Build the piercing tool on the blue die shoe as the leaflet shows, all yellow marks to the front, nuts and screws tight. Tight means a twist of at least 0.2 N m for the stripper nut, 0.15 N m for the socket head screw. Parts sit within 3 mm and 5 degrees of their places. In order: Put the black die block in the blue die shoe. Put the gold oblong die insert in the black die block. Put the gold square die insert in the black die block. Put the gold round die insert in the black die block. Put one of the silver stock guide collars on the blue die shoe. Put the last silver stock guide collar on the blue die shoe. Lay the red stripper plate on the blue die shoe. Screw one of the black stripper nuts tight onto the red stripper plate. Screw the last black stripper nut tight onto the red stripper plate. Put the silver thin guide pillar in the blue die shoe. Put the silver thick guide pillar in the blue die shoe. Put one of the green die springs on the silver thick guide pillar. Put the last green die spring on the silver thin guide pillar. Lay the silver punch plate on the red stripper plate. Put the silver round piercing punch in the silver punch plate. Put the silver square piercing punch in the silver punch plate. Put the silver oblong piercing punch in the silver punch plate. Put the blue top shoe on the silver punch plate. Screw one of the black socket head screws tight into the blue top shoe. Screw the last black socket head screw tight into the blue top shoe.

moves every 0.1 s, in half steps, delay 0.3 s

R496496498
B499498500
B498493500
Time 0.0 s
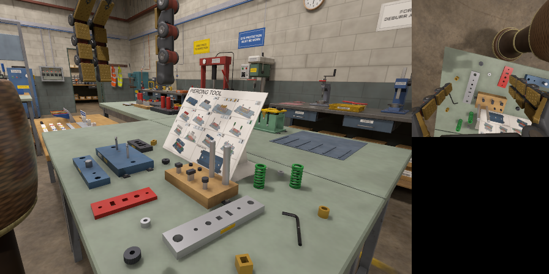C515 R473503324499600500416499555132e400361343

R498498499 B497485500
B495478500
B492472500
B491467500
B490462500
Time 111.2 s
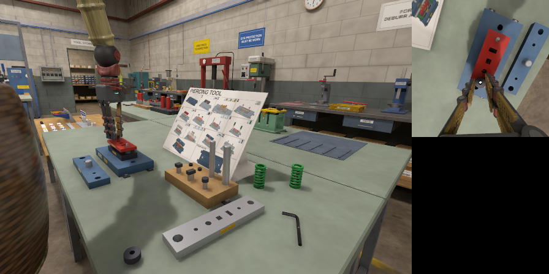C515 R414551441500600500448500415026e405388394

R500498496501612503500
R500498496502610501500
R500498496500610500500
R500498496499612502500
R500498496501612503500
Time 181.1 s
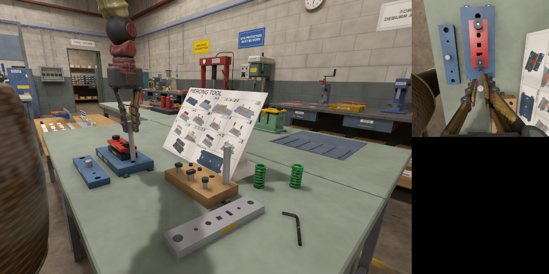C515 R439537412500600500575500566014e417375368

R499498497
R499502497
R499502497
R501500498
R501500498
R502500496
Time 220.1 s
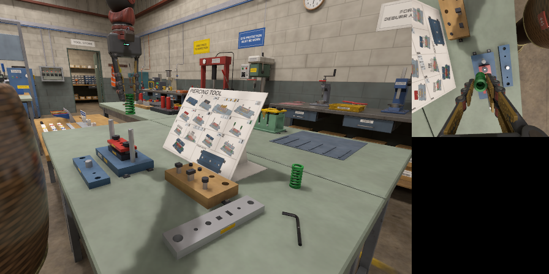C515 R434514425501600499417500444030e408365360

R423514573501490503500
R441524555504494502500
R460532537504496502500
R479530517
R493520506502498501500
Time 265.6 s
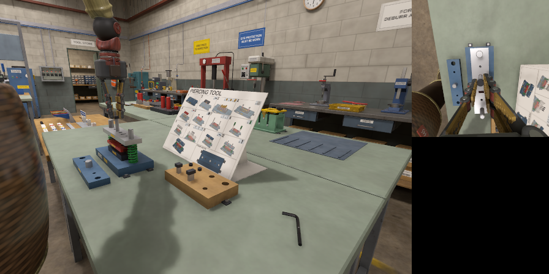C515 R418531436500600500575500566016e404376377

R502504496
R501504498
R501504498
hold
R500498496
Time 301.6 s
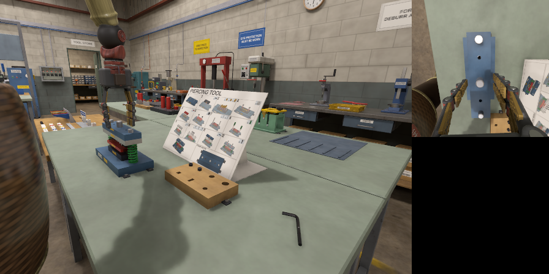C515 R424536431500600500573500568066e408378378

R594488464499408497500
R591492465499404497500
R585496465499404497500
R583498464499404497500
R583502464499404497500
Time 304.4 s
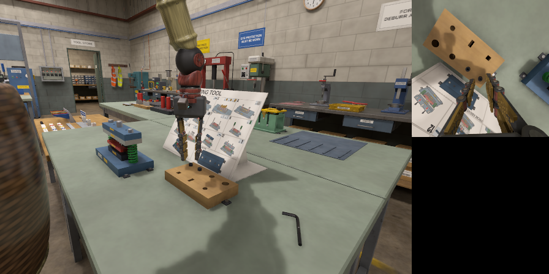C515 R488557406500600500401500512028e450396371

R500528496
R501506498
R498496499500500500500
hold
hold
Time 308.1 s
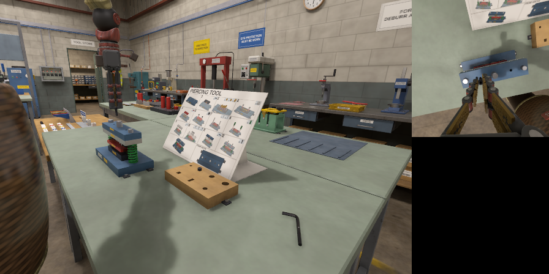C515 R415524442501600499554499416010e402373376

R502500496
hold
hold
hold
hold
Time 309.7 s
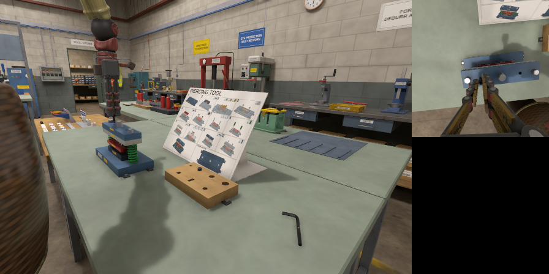C515 R413530443500600500559500420010e401377380

R501500498
R499502497
R500502496
R502504496
R502506496
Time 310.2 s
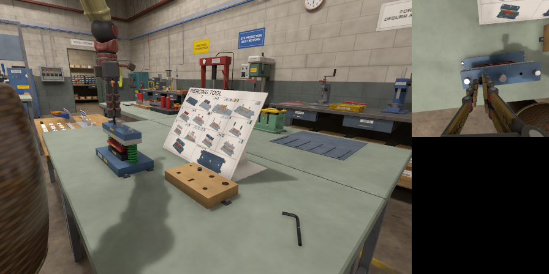C515 R413532443500600500559500420010e402377381

R502508496
R499506497
R499506497
R502506496
R502508496
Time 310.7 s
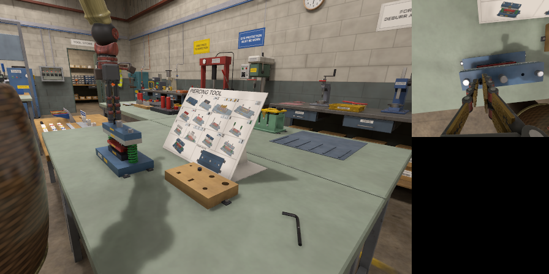C515 R413534442500600499559500420010e402379382

R502506496
R500502496
hold
hold
R501498498500546500500
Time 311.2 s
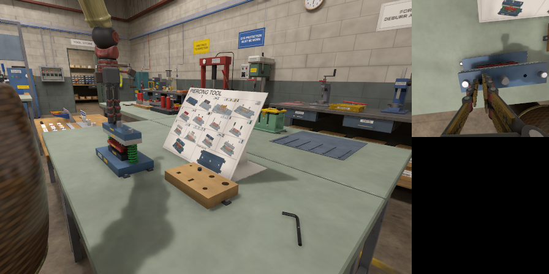C515 R413537442500600500559500420010e402380383

R501500498502596501500
R501500498502614501500
R501500498502616501500
R502500496500616500500
R502500496499616502500
R502500496501618503500
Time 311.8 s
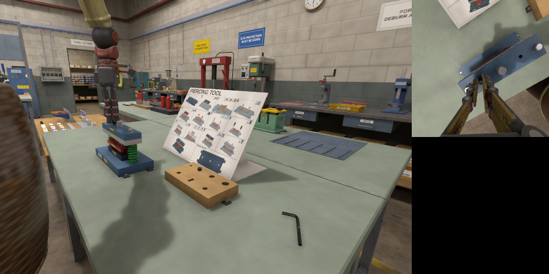C515 R413537442500600500508500400010e402380383

R502500496502618501500
R502500496500616500500
R500500496500616500500
R500500496502616501500
R500500496502616501500
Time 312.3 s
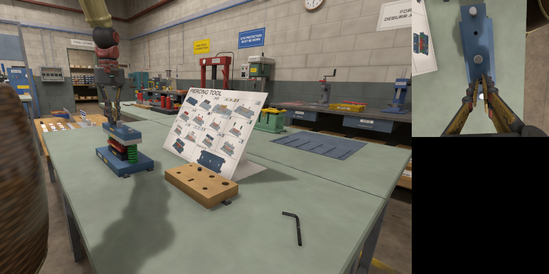C515 R413537442500600500415500448010e402380383

R500500496501618503500
R500500496501618503500
R499500497499616502500
R499500497500616500500
R499500497502616501500
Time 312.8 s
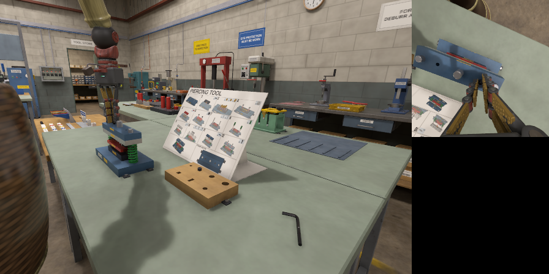C515 R413537442500600500414500551010e402380383

R499500497502616501500
R499500497501618503500
R499500497501618503500
R499500497502616501500
R499500497500616500500
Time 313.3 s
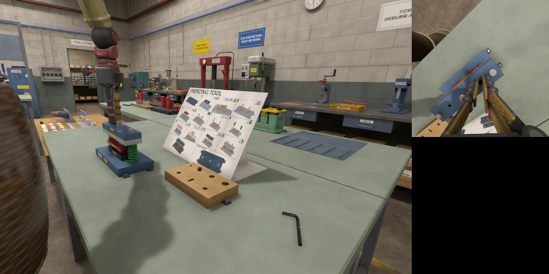C515 R413537442500600500505500600010e402380383

R501500498502616501500
R501500498502608501500
R501500498502568501500
R499500497500526500500
hold
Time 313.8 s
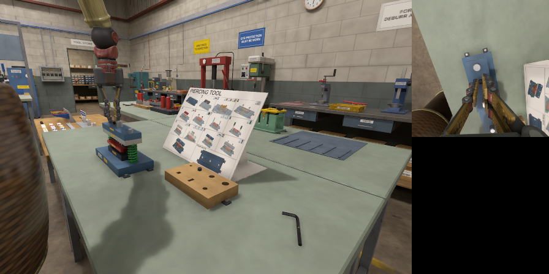C515 R413537442500600500591500541010e402380383

hold
R499496497
hold
hold
hold
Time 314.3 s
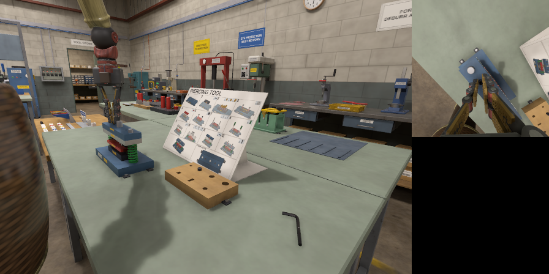C515 R413537442501600500599499511010e402380383

R500496496
hold
R500496496500500500500
hold
R500496496500500500511
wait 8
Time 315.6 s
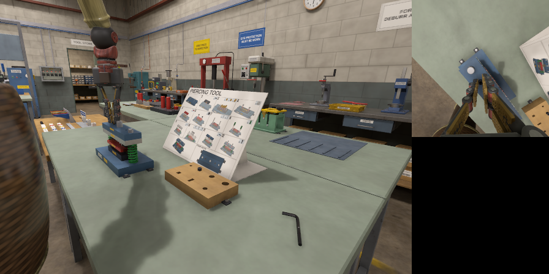C515 R413537442501600500599499511010e402380383

hold
hold
R501496498502474501500
R501496498501436503500
R502494496500410500500
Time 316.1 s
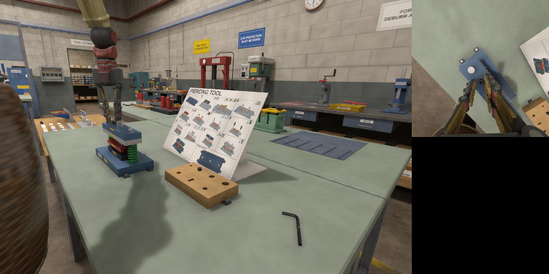C515 R413537442501600499599499511021e402380383

R502494496500396500500
R502496496500388500500
R502498496500386500500
R502498496501386498500
R502496496501384498500
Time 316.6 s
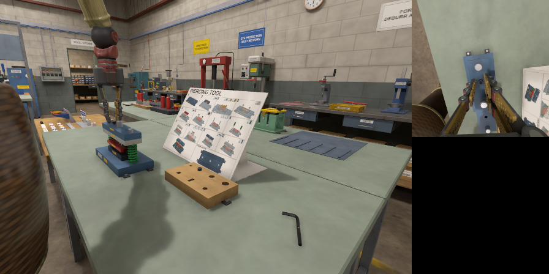C515 R413536442500600500575500566021e402380383

R502496496500384500500
R501496498498386499500
R501496498500386500500
R501496498500386500500
R502498496501386498500
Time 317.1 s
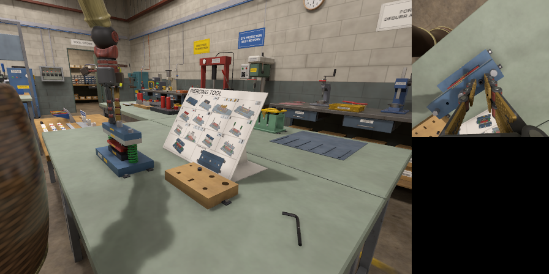C515 R413536442500600500476500597021e402380383

R502498496501386498500
R501496498500386500500
R501496498500384500500
R501496498501384498500
R501496498499386497500
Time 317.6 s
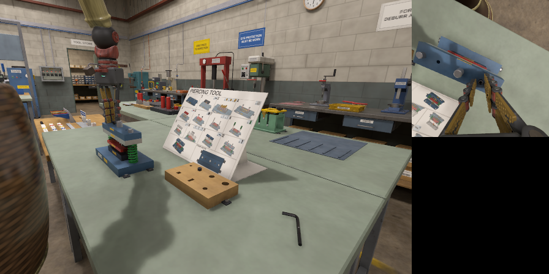C515 R413537442500600500403500525021e402380383

R499496497499386497500
R499498497500386500500
R499498497500386500500
R501496498500386500500
R499496497500386500500
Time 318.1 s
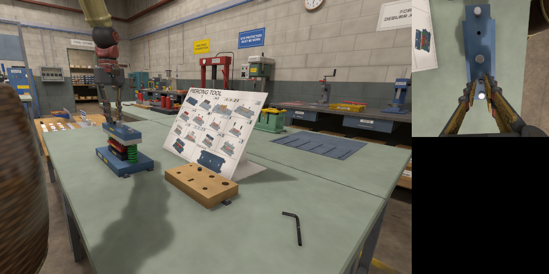C515 R413536443500600500432500426021e402380383

R500496496500386500500
R500496496501384498500
R500496496501384498500
R500498496500400500479
R502498496500444500500
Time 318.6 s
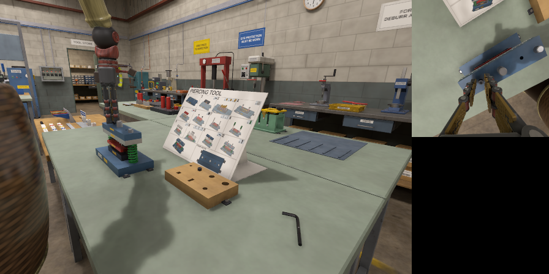C515 R413536443500600500533500405021e402380383

R501496498500482500500
hold
hold
hold
hold
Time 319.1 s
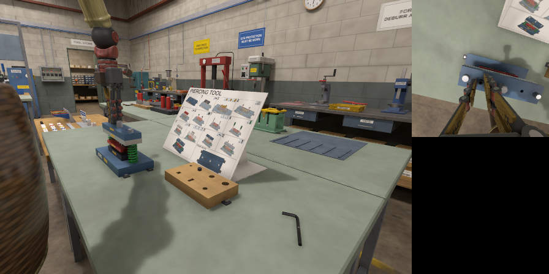C515 R413536442500600500585500448017e402380383

hold
R501496498500514500500
R501496498502558501500
R501496498502596501500
R501496498502612501500
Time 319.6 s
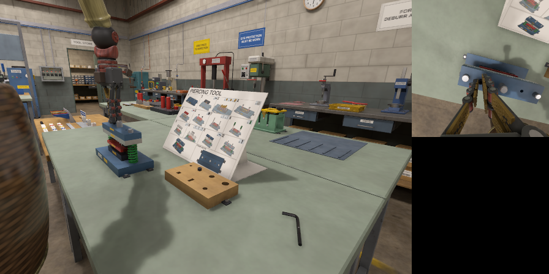C515 R413536442500600500585500448009e402380383

R501496498500614500500
R501496498500614500500
R502496496502616501500
R502496496502616501500
R502496496501614503500
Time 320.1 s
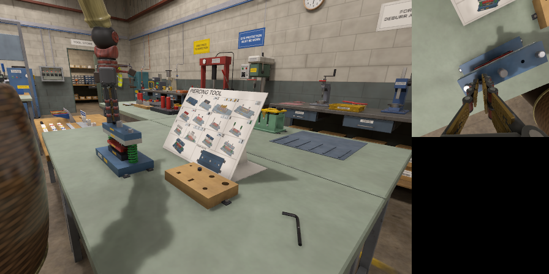C515 R413537442500600500520499402009e402380383

R502496496501614503500
R502496496502614501500
R502496496500614500500
R502496496499614502500
R500496496502616501500
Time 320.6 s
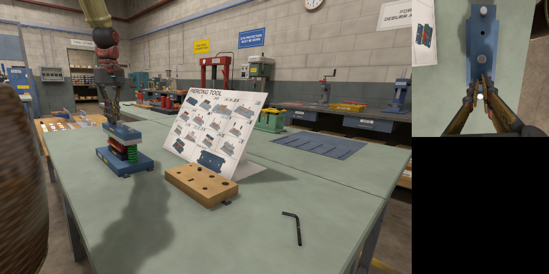C515 R413537442500600500423500436009e402380383

R500496496502616501500
R500496496502614501500
R500496496501614503500
R500496496501614503500
R499496497502614501500
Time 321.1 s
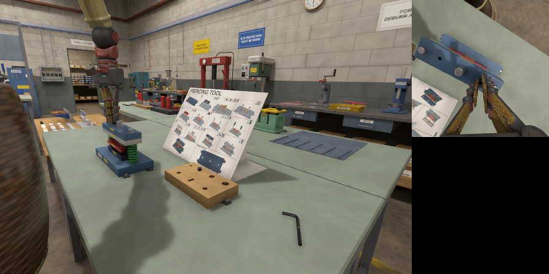C515 R413537442500600500408500538009e402380383

R499496497500614500500
R499496497502616501500
R499496497502616501500
R499496497501614503500
R499496497501614503500
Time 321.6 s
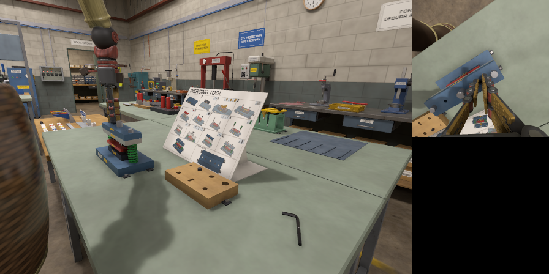C515 R413537442500600500490500599009e402380383

R501496498502614501500
R501496498500614500500
R501496498500600500500
R501496498502558501500
hold
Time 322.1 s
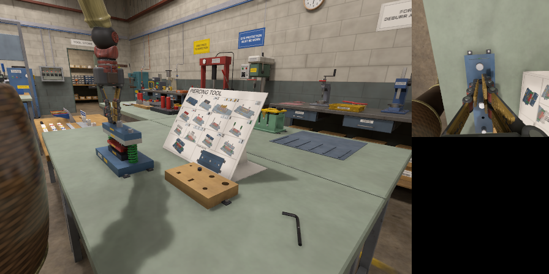C515 R413537442500600500583500556009e402380383

R501496498500502500500
hold
hold
R501496498500500500512
hold
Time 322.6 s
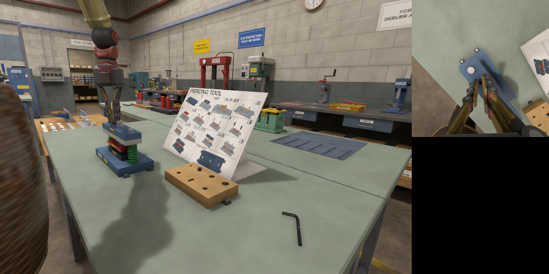C515 R413537442500600500599500512009e402380383

hold
hold
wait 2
R501498494500486500500
R501496494500442500500
R500496496500404500500
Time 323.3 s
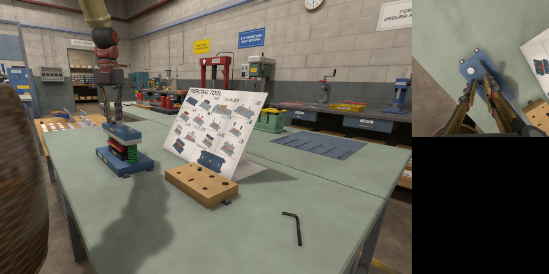C515 R413537443500600500599500512021e402380383

R502496496500388500500
R502498496500386500500
R502498496500386500500
R502496496500386500500
R502496496500386500500
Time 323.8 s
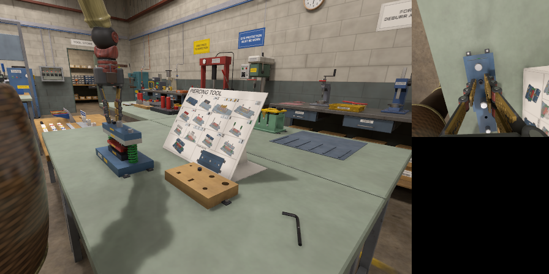C515 R413537442500600500574500567021e402380383

R502496496500386500500
R500496496501386498500
R502496496501386498500
R501496498500384500500
R503498499500384500500
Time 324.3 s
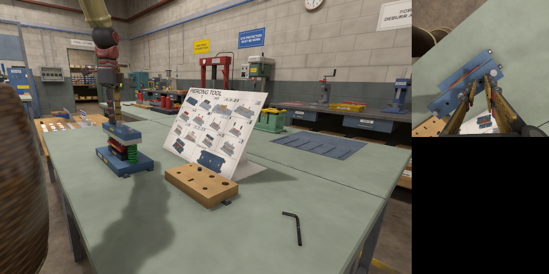C515 R413537442500600500477500597021e402380383

R503498499500386500500
R501496498500386500500
R499496497501386498500
R499496497501386498500
R499496497498386499500
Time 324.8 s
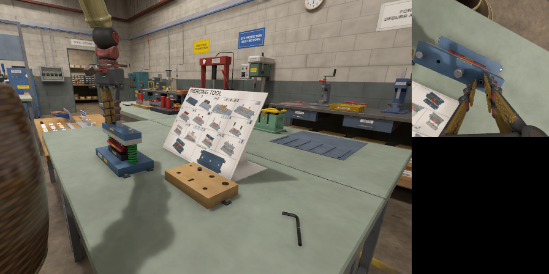C515 R413537442500600500403500525021e403380383

R501496498500386500500
R501498498500386500500
R501498498501386498500
R499496497501384498500
R498496495500384500500
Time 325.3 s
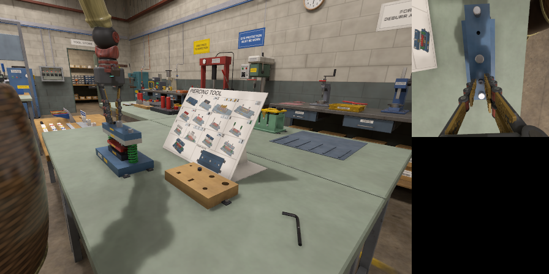C515 R413537442500600499424499434021e402380383

R500496496500386500500
R502496496501386498500
R501496498501386498500
R499496497500400500479
R500498496500444500500
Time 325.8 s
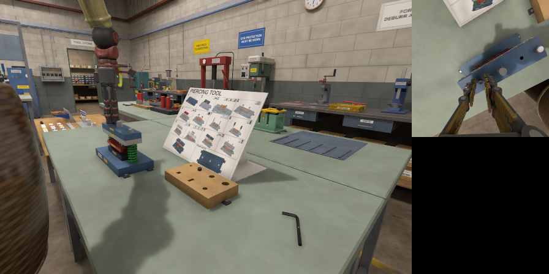C515 R413537442500600500533500406021e402380383

R500498496500482500500
hold
hold
hold
hold
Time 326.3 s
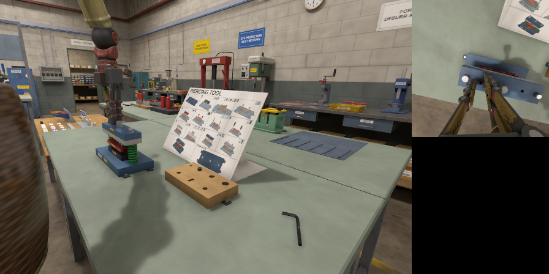C515 R413537442500600500585500447021e402380383

hold
hold
hold
R501496498500514500500
R501496498500558500500
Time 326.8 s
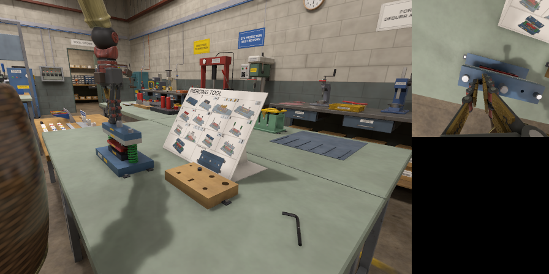C515 R413537442500600500585500448010e402380383

R501496498502596501500
R503496499502612501500
R503496499500614500500
R503496499500614500500
R502496496502614501500
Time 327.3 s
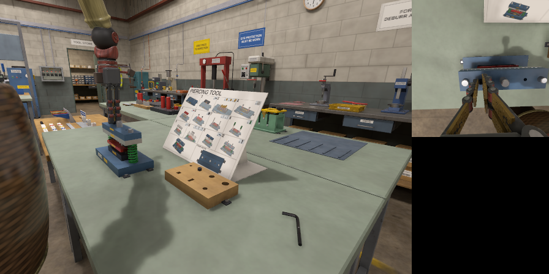C515 R413537442500600500559500419010e402380383

R502496496502616501500
R502496496501616503500
R502496496501614503500
R502496496500614500500
R502496496500614500500
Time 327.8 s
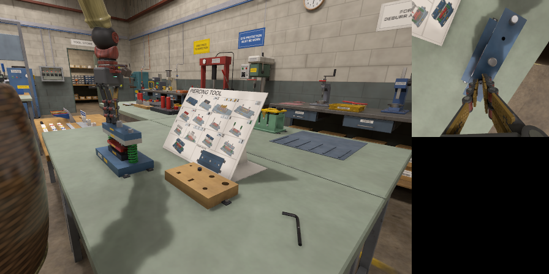C515 R413537442500600500456500410010e402380383

R502496496502614501500
R502496496502616501500
R502496496501616503500
R502496496501614503500
R501496498500614500500
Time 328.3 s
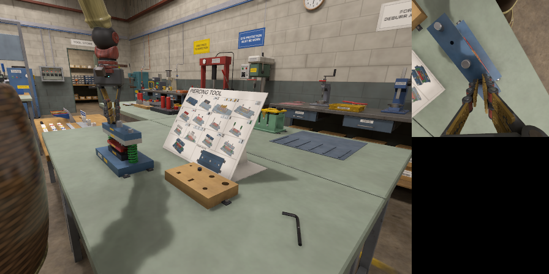C515 R413537442500600500400500496010e402380383

R501496498500614500500
R499496497502614501500
R501496498502616501500
R501496498502616501500
R501496498502614501500
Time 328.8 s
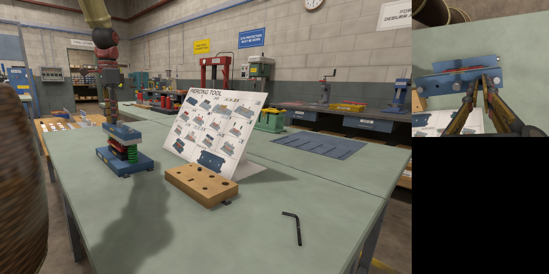C515 R413537442500600499450501586010e402381383

R501496498502614501500
R501496498502614501500
R501496498500614500500
R501496498500616500500
R501496498502602501500
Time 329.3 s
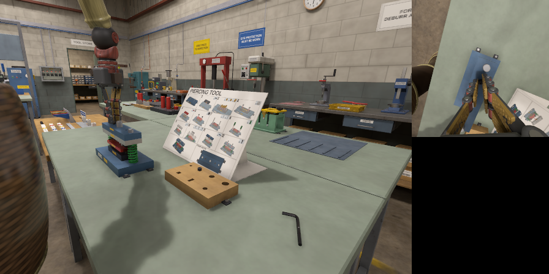C515 R413537442500600500543500590010e402380383

R501496498503558499500
hold
R501496498500502500500
hold
hold
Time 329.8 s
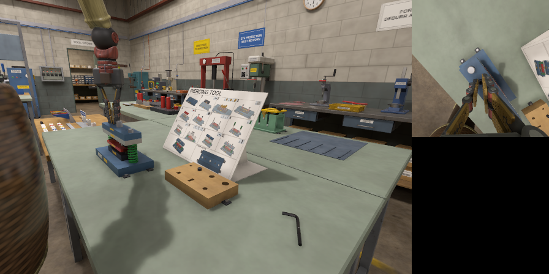C515 R413537442500600500599500512010e402380383

R501496498500498500511
hold
hold
hold
hold
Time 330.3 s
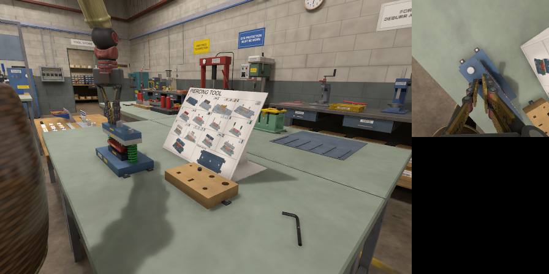C515 R413537442500600500599500512010e402381383

hold
R501496494500486500500
R501496494501444498500
R502498496501404498500
R502498496500388500500
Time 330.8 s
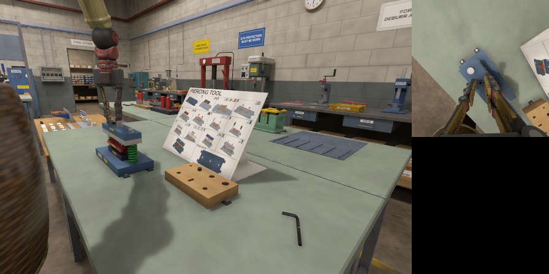C515 R413537442500600500599500513021e402380383

R502496496500386500500
R502496496500386500500
R502496496500386500500
R502496496500386500500
R502496496501384498500
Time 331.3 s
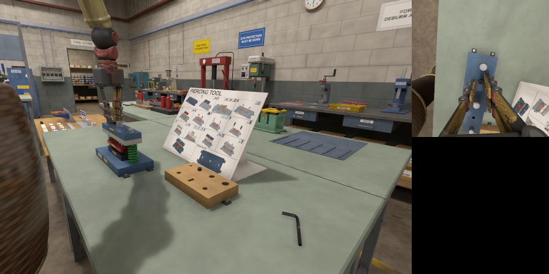C515 R413537442500600500550500587021e402380383

R501498498501384498500
R501498498498386499500
R501496498498386499500
R503496499500386500500
R502496496500386500500
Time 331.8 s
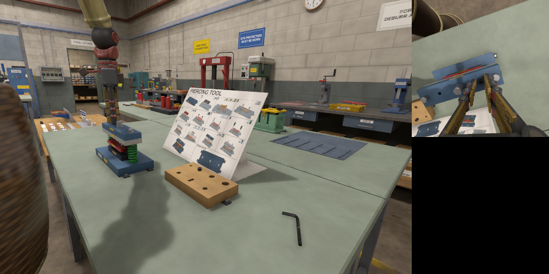C515 R413537442500600500447500585021e402380383

R502496496501386498500
R501496498501384498500
R499498497500384500500
R499498497500386500500
R501496498500386500500
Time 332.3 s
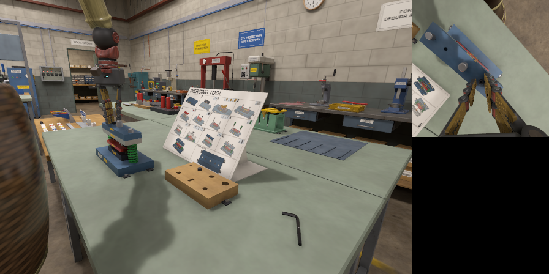C515 R413537442500600500400500493021e402380383

R501496498501386498500
R499496497501386498500
R499496497500386500500
R499496497500386500500
R499498497501384498500
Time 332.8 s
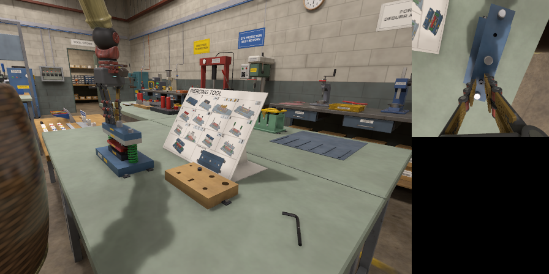C515 R413537442500600500459500409021e402381383

R500498496501384498500
R500496496500386500500
R502496496500400500479
R501496498500442500500
hold
